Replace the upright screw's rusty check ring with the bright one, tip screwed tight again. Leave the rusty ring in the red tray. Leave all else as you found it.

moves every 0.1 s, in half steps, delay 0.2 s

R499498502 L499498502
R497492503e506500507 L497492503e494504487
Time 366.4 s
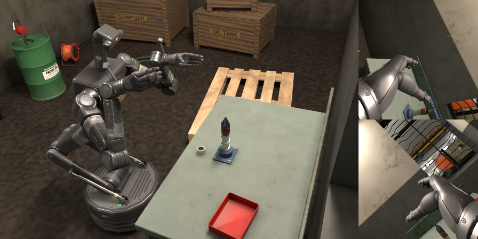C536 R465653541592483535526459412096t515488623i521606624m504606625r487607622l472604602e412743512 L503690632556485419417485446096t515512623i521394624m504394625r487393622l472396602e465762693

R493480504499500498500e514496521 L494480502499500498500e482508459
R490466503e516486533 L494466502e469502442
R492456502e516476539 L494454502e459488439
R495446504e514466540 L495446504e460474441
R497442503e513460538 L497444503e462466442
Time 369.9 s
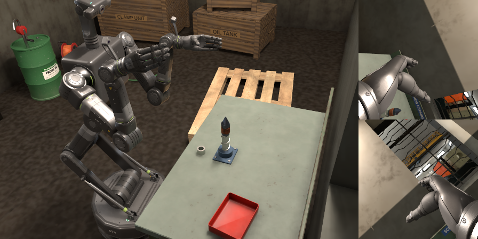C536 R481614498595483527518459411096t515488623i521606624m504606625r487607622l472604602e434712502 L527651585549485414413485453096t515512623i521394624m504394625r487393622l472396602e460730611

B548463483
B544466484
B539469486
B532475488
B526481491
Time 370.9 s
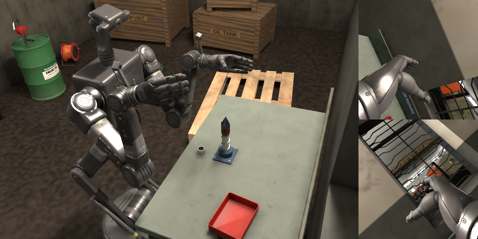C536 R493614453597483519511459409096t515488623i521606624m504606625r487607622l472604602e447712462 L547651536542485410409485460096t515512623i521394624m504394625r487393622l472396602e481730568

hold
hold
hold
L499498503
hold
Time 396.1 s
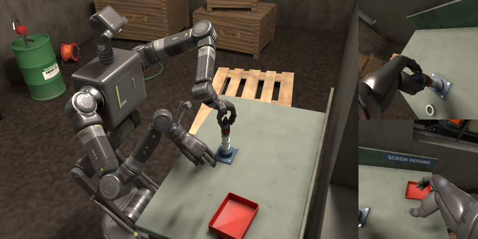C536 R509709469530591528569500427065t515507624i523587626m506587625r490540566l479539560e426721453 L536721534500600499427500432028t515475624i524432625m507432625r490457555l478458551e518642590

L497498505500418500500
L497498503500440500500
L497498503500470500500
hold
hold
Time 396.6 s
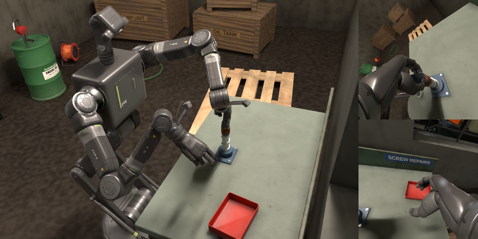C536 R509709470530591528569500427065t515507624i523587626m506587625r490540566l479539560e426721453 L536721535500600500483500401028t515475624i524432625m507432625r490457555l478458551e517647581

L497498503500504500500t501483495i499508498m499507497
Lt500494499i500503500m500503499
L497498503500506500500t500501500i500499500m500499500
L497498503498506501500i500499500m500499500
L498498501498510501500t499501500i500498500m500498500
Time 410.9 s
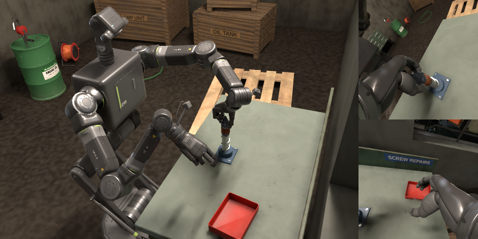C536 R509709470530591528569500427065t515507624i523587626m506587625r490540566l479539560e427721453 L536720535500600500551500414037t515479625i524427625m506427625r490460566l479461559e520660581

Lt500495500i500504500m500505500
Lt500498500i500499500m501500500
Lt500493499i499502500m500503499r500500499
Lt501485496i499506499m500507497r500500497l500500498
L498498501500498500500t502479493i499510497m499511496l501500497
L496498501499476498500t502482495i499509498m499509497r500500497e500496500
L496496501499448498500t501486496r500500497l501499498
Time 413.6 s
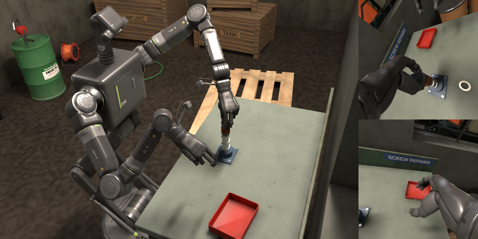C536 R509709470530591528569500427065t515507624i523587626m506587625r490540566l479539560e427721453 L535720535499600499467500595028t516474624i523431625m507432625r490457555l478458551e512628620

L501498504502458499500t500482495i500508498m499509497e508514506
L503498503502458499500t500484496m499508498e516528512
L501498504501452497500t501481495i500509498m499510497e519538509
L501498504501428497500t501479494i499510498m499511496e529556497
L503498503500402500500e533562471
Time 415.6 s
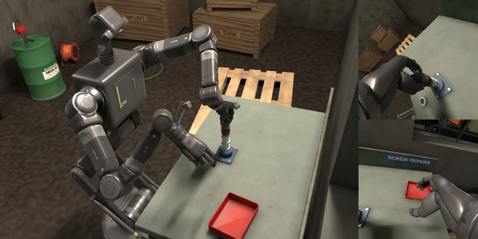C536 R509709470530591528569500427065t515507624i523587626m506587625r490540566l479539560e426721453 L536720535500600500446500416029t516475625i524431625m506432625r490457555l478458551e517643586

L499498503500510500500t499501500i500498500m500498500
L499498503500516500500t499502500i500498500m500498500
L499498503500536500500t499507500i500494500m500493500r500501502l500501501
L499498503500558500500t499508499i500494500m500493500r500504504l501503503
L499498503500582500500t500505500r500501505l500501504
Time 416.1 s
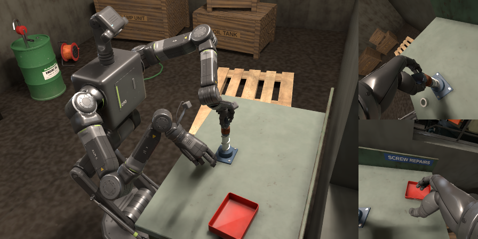C536 R509709470530591528569500427065t515507624i523587626m506587625r490540566l479539560e426721453 L536720535500600500438500421035t515479625i524428625m507429626r490457556l478458551e518642588

L499498503498602501500t500501500i499498500r500501503l500501503e506484573
L499498503498612501500r500499505l501501505
L499496503500614500500e503492604
L499498503500612500500l501500504
L498498501498610501500r500500502e496512602
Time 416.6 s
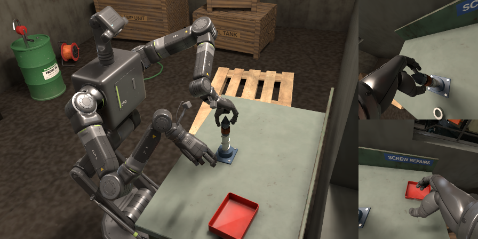C536 R509709470530591528569500427065t515507624i523587626m506587625r490540566l479539560e426721453 L536720535500600500400500494047t515484625i523422625m507423626r490459563l478461557e519639608

L499498503498602501500l500500501
L501498502498592501500r500501501e489504564
L501500502500580500500r500501501
L500496500500570500500e493498523
L500496500498562501500
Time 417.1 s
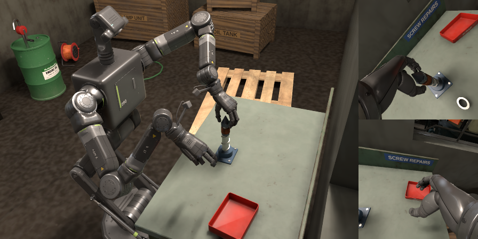C536 R509709470530591528569500427065t515507624i523587626m506587625r490540566l479539560e427721453 L536720535499600501435499576047t515484625i523422625m507423626r490459565l479461560e517641627

L500496500498560501500e510548524
L500498500500564500500e517582528
L501500502500570500500e519596515
Re500502500 L498500501497572499500e517592501
L496496501497580499500e517590480
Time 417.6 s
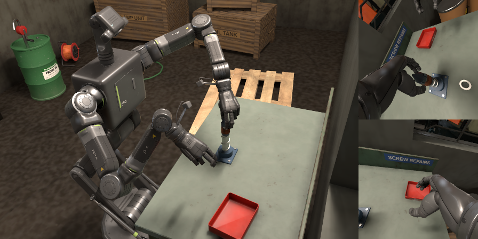C536 R509709470530591528569500427065t515507624i523587626m506587625r490540566l479539560e427721453 L536720535499600501488499599047t515484625i523422625m507423626r490460566l479461560e520655632

L496496501500596500500
L498500501500608500500
L497496497499614498500
L497498497499614498500
L497498499500614500500e505494381
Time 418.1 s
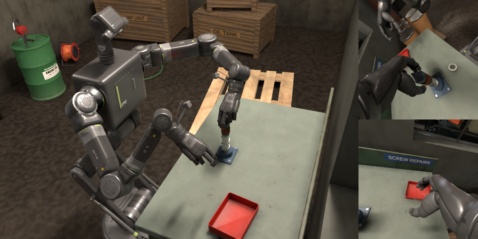C536 R509708470530591528569500427065t515507624i523587626m506587625r490540566l479539560e427721453 L536720535499600500566500575047t515484625i523422625m507423626r490460566l479461560e524671619

L498498501502614499500
L498494501501616497500e489480386
L498498501501604497500e485468406
L500496500501586497500e484458428
L501496502501562497500
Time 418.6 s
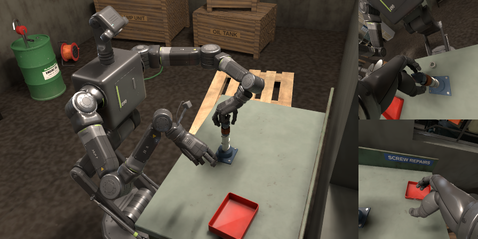C536 R509709470530591528569500427065t515507624i523587626m506587625r490540566l479539560e426721453 L535720535499600499598501482047t515484625i523422625m507423626r490460566l479461560e523668591

L499496503501530497500
L499498504501508497500
hold
hold
hold
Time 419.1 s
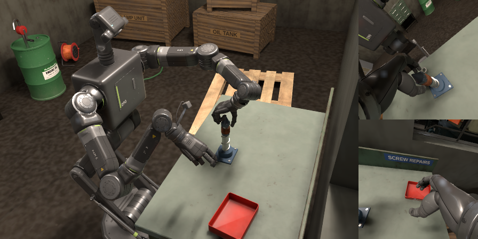C536 R509709470530591528569500427065t515507624i523587626m506587625r490540566l479539560e427721453 L536720535500600500586500448047t515484625i523422625m507423626r490460566l479461560e522664586

Lt500497500i500502500m500503500
Lt500494500i500505500m500506500
hold
Lt500495500i500505500m500506500
Lt500495500i500505500m500506500
Lt500495500i500505500m500503500
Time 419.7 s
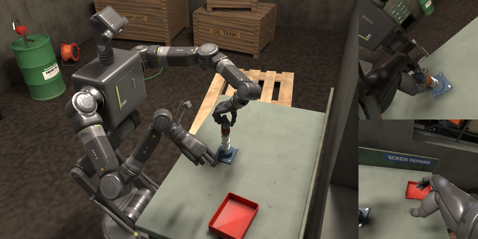C536 R509709470530591528569500427065t515507624i523587626m506587625r490540566l479539560e427721453 L536720535500600501586500448037t515479625i523427625m507428626r490460566l479461560e522664586

Lt500494500i500505500m500500499
Lt500493498i500503499m499505498
Lt501485496i499506498m499509497r500500497l501500498
Lt501485496i499507498m499510497
L498498501500498500500t501485496i499508498m500510497r500500497l501500497
L500498500500476500500r500500497e501498510
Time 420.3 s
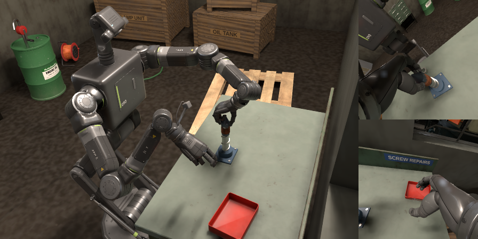C536 R509709470530591528569500427065t515507624i523587626m506587625r490540566l479539560e427721453 L536720535500600501586500448029t515475624i523431625m506431625r490460564l479461558e522664586

L500498500499448498500r500500497l501500497
L500498500497418499500r500500497e513502557
L500498500497398499500t502483496i500509498m499511497r500500497l500500498
L501498502498388501500t501481495i499510498m498512496l500500498e513500601
L501498502498388501500t501479494i499511498m498513496r500499497l500499498
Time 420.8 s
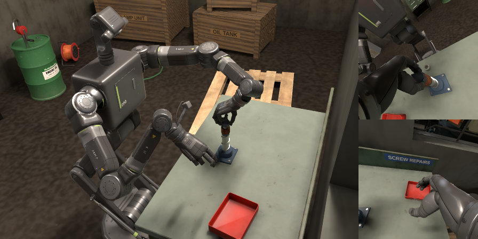C536 R509708470530591528569500427065t515507624i523587626m506587625r490540566l479539560e427721453 L536720535500600500599500490029t515474624i523431625m507431626r490460560l479461554e524665597

L502498499500386500500e498486607
L502498499500386500500i499511497l500499499
L502498499497390499500r499499499l500499499
L503498501497392499500e479460580
L503498501497406499500
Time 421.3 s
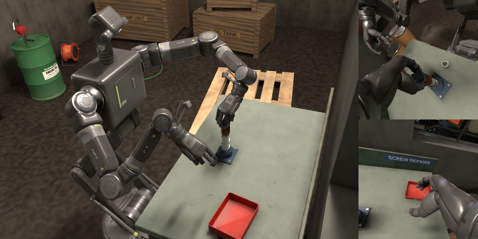C536 R509708470530591528569500427065t515507624i523587626m506587625r490540566l479539560e426721453 L535720535499600501561499579028t516474624i523431625m506431626r490459557l479460552e523661623

L503498501499418498500r500498499l500499499e480438529
L503498501499428498500
L503498501499434498500e480422490
L503498501500438500500
L501498502500444500500e486448481
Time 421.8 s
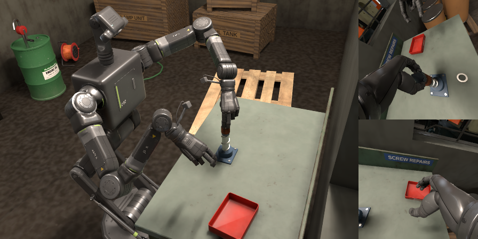C536 R509709470530591528569500427065t515507624i523587626m506587625r490540566l479539560e427721453 L535720535500600500489500599028t516474624i523431625m506431626r490457556l478458551e518645630

L501498502502446499500e497486490
L501500502502438499500t499481494i500509498m499511496e509518495
L503498503499422498500t499480494i500510498e514528485
L503498503499408498500t499479494m500512496
L501498502499398498500
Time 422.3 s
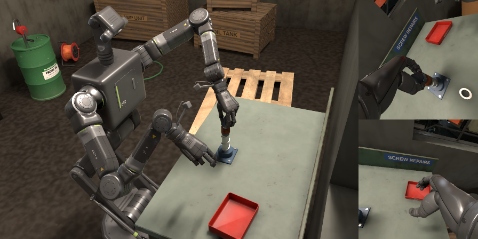C536 R509708470530591528569500427065t515507624i523587626m506587625r490540566l479539560e427721453 L535720535499600501439499579028t516475624i523431625m506431626r490457556l478458551e518642626

L501498502502390499500m499512496e507482408
L501498502502388499500
L501496504502386499500e498494394
L501494504500386500500t501477493i499508498m499511496
L499494504500390500500e492508414
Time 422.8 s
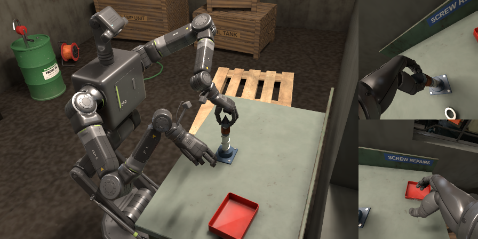C536 R509709469530591528569500427065t515507624i523587626m506587625r490540566l479539560e427721453 L536720534500600500400500496028t514476625i524433625m507432626r490457556l478458551e519640604

L499494504500404500500
L497492503502424499500
L497492503502456499500
L499490503500484500500t503477493
L499492503t503480495i499508498m499510497
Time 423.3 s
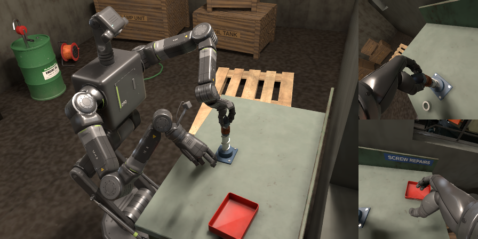C536 R509709470530591528569500427065t515507624i523587626m506587625r490540566l479539560e427721453 L536719535501600500437500423028t514475624i523432625m507432626r490457556l478458551e518643588

Lt503483495i500506498m499508497
Lt502484496
hold
L499496503
L499482503
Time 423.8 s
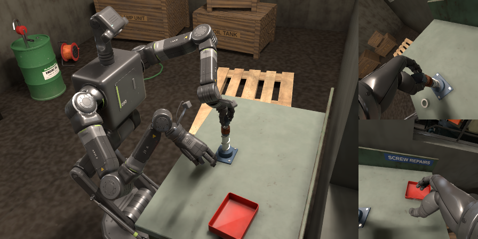C536 R509709470530591528569500427065t515507624i523587626m506587625r490540566l479539560e427721453 L536718535500600500439500421029t515475624i524431625m507432626r490457556l478458551e518643588

R499498504 L499466503t501483495i499508498
R503496516500498500500 L504448507500504500500t502481495i499509498m499510497
R510496531 L511440515501508497500t502479494i499510498m499511496e491464524
R519498553500498500500 L529454533501518491500t502478494e495468539
R528500575502498499500 L547476548504530486500e501478558
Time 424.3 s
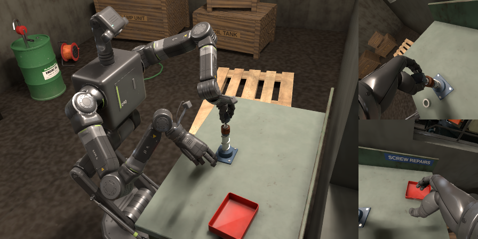C536 R510708471530591528569500428065t515507624i523587626m506587625r490540566l479539560e428721454 L537710535500600500437500422029t515475624i524431625m507432626r490457556l478458551e517638591

R535498592502496499500 L556492560504534486500e505490570
R540498601501496497500 L556496560503534484500e502492573
R541498605501496497500e555488543 L555496560503536484500e501496577
R539498605501496497500e553466523 L554494559505536484500e498498580
R538498601501496497500e551450509 L554496559505534484500e497510583
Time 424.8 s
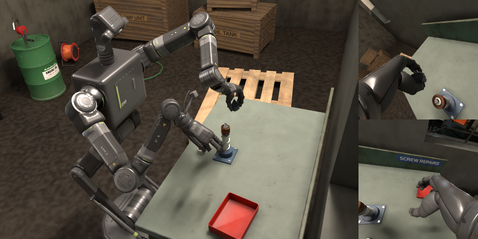C536 R519709493529591530571500430065t515507624i523587626m506587625r490540566l479539560e442720465 L550706548513599501419511442028t515475624i524431625m506432626r490457556l478458551e517635609

R537500597502496499500e553444509 L553496555503534484500e500530592
R537498599502496499500e555438514 L553496557503536484500e498550601
R537498599501496497500e555434521 L554496559503536484500e492552601
R535500592501496497500e549444529 L556496558503534482500e483554600
R528502575504496499500e537470539 L553494557503534482500e476550591
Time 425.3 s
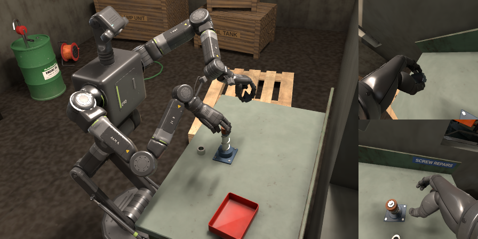C536 R530709520529590532574500432065t515507624i523587626m506587625r490540566l479539560e456705469 L566706564526596499408525471028t515475624i524431625m506432626r490457556l478458551e516643634

R516512550 L548494552505532484500e471546582
R505520524 L541494544504528486500e471544570
R499516504 L530494530501520489500e478534549
L522494523502514493500
L509494510501508496500
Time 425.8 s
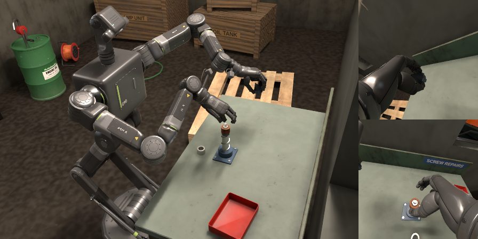C536 R535712535529590534575501434065t515507624i523587626m506587625r490540566l479539560e461703476 L580706577538592493407538499028t515475624i524431625m506432626r490457556l478458551e510655653

L501496504
hold
hold
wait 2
L497496497
R495496497 L496496495
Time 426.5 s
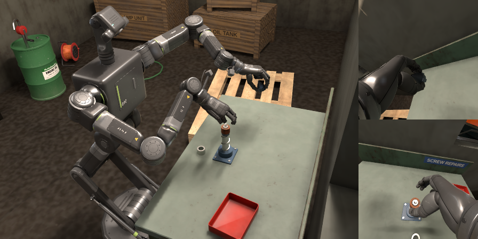C536 R535713535529590534575501434065t515507624i523587626m506587625r490540566l479539560e461703475 L582705579540591491408540503028t515475624i524431625m506432626r490457556l478458551e508656656

hold
hold
R497498499
R497500499t500502500i500498500m500498500
R497512499t500505500i500496500m500495500
R497530499i500496500
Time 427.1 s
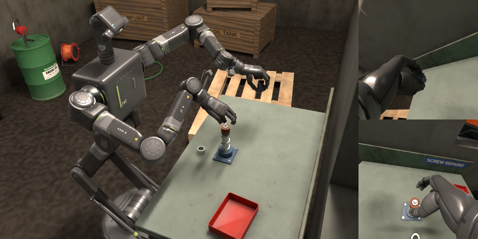C536 R535713534529590534575501434064t515507624i523586626m506587625r490540566l479539560e461703475 L582706579540591491408540503028t515475624i524431625m506432626r490457556l478458551e509656655

R497548499t500505500i500496500m500495500
R497558499t500504500i500495500m500495500
R496552501t500504500i500495500m500495500 Li499511497
R498540501499500498500t500504500i500495500m500495500
R497522499t500504500i500495500m500495500e495504497
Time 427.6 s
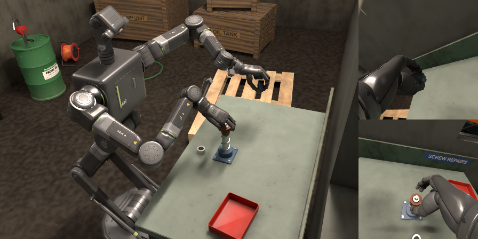C536 R535725534529590534575501434050t515514624i523579626m506579625r490540566l479539560e457710475 L582706579540591491408540503028t515475624i524431625m506432626r490457556l478458551e509656655

Rt500504500i500495500m500495500e501498496
Rt500504500i500494500m500495500
Rt500504500i500494500m500495500
Rt500504500i500494500m500495500
Rt500499500i500494500m501500500
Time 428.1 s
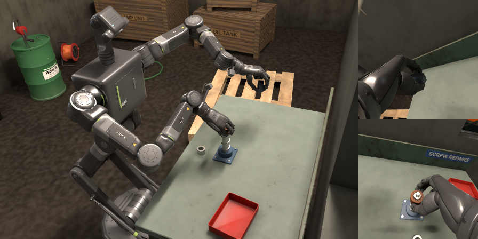C536 R535728534530589533575500434037t515519625i523571626m506571626r490540566l479539560e456710474 L582706579540591491408540503028t515475624i524432625m506432626r490457556l478458551e509656655

Rt500507499i500497499m500497499r500500499
Rt501516497i499494498m500493497r500500497l500500498
Rt501518496i499494498m500492497l501500497
Rt502515497i499493498r500500497
Rt502516497i499492498m500492498r500500497l501501497
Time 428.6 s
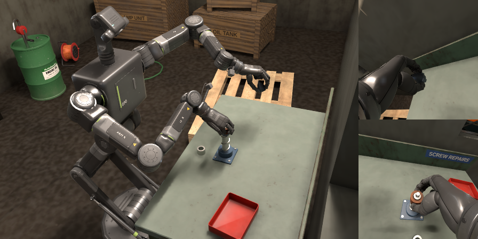C536 R535728534530589533575500434033t515521624i524569625m506570625r490540564l479539558e456710474 L582706579540591491408540503028t515475624i524432625m506432626r490457556l478458551e509656655

R497494499i499491498m499491498r500500497
R497484499t501517496r500500497l500500498
R497468499m500491497r500500497l500500498
R496448499t502518496l500500498
R496434499t502519496i499491498r500501498l500501498
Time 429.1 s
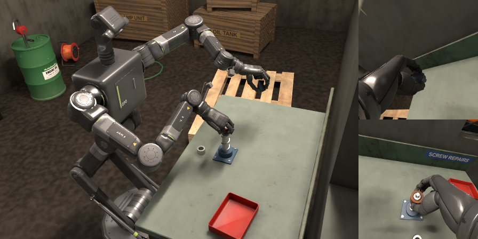C536 R536725534530589533575500434033t515521624i524568625m506569626r491540559l479540554e457709475 L582706579540591491408540503028t515475624i524432625m506432626r490457556l478458551e509656655

R497428490500504500500t502521495i499490497m500489496
R497432476500508500500t502523494i498489497r499501499l500501499e517460493
R495454443500518500500r499501499l500501499e503450463
R493480412500528500500m499489496e490444440
R492494395500534500500r500501499l500501499e479460440
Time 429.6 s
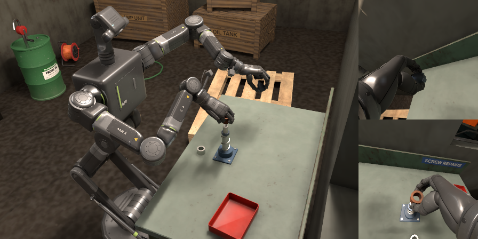C536 R535710529532590531570500429033t515521624i524568625m507569626r490541557l478541552e461700472 L582706579540591491408540503028t515475624i524432625m506432626r490457556l478458551e509656655

R492498395500536500500e477464446
R493502397500534500500e475474453
R494506399500532500500e473488460
R492512402500530500500e470502465 L496496501
R494518406500526500500e470508470
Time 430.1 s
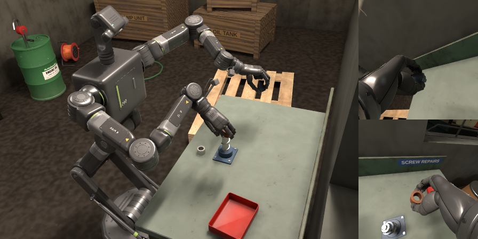C536 R535711501540589520545500411032t515521624i523568625m506569625r490542556l478542551e454692457 L582706579540591491408540503028t515475624i524432625m506432626r490457556l478458551e509655655

R494526408500522500500e468512470
R495532409500518500500e466512471
R495538418498512501500
R494542422498510501500
R494548427
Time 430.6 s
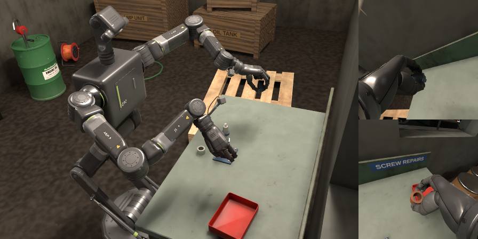C536 R534718477543590513528500404032t515521624i523568625m506569625r490542556l478542551e445695449 L582705579540591491408540503028t515475624i524432625m506432626r490457556l478458551e508656655

R495552430499504498500
R494554433
R494556433
R496556434
R497556436
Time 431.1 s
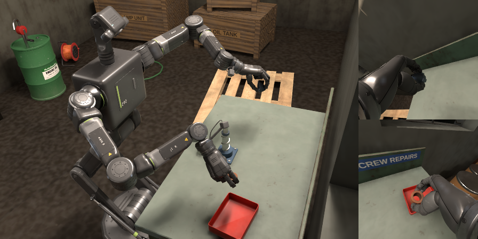C536 R533733458543590511525500403032t515521624i523568625m506569625r490542556l478542551e435701444 L582705579540591491408540503028t515475624i524432625m506432626r490457556l478458551e508656655

R495552439
R495546443
R495536456
R495524470
R497510484
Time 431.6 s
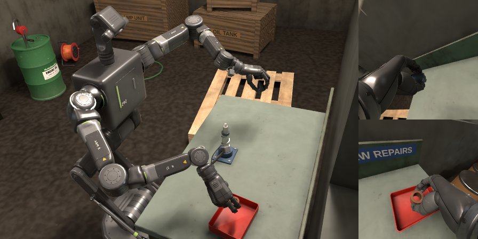C536 R533747443543590511525500403032t515521624i523568625m506569625r490542556l478542551e429704443 L582705579540591491408540503028t515475624i524432625m506432626r490457556l478458551e508656655

hold
hold
Li498511497m500510497
hold
hold
R498498501
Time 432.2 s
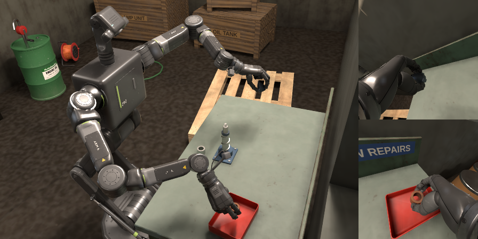C536 R533749441543590511525499403032t515521624i523568625m506569625r490542556l478542551e428705443 L582705579540591491408540503028t515475624i523432625m507432626r490457556l478458551e508656655

hold
hold
hold
R496512499
R496528499
R496544499
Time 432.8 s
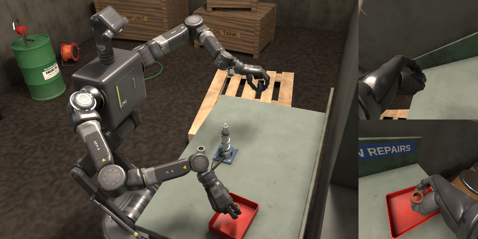C536 R533750442543590511525499403032t515521624i523568625m506569625r490542556l478542551e428705443 L582705579540591491408540503028t515475624i522432625m507432626r490457556l478458551e508656655

R498548501502500499500
R498546501
R497532499e502508506
R496516499
R497502499
